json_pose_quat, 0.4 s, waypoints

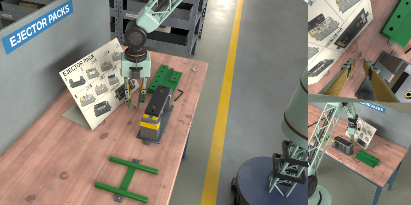R 271 -855 41, 0 0 -100, -37 93 0, 33. Camera 1184 -546 821, -76 -18 -63, -28 96 6
{"arm": {"position": [0.271, -0.855, 0.041], "rotation": [0.001, -0.186, 0.983, 0.001], "gripper": 0.033}}

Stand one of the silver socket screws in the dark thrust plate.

{"arm": {"position": [0.270, -0.854, 0.024], "rotation": [-0.003, -0.192, 0.981, 0.001]}}
